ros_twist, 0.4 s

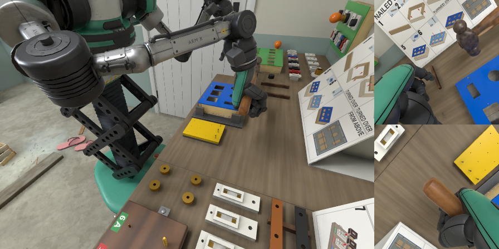R 646 -111 921, 84 9 -53, -52 -5 -85, 0, tips 16 65 97, 21 41 63, 5 39 64, -9 35 62, -18 29 67. L 509 174 953, 0 0 -100, -100 0 0, 70, tips 16 11 123, 15 -105 124, 6 -43 74, -10 -41 66, -21 -39 60. Base. Camera 604 -530 1185, -31 72 -62, 92 39 -2

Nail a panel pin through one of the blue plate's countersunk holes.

right_twist: {linear: {x: 0.000, y: 0.000, z: 0.000}, angular: {x: 0.00, y: 0.00, z: 0.00}}
right_gripper: {position: 0.000}
right_thumb: {thumb_x: 0.000, thumb_y: 0.000, thumb_z: 0.000}
right_index: {index_x: 0.000, index_y: 0.000, index_z: 0.000}
right_middle: {middle_x: 0.000, middle_y: 0.000, middle_z: 0.000}
right_ring: {ring_x: 0.000, ring_y: 0.000, ring_z: 0.000}
right_little: {little_x: 0.000, little_y: 0.000, little_z: 0.000}
left_twist: {linear: {x: 0.000, y: 0.001, z: 0.001}, angular: {x: 0.02, y: -0.02, z: -0.03}}
left_gripper: {position: 0.063}
left_thumb: {thumb_x: 0.000, thumb_y: -0.021, thumb_z: 0.003}
left_index: {index_x: 0.000, index_y: 0.022, index_z: 0.004}
left_middle: {middle_x: 0.000, middle_y: 0.000, middle_z: 0.000}
left_ring: {ring_x: 0.000, ring_y: 0.000, ring_z: 0.000}
left_little: {little_x: 0.000, little_y: 0.000, little_z: 0.000}
cmd_vel: {linear: {x: 0.000, y: 0.000}, angular: {z: 0.000}}
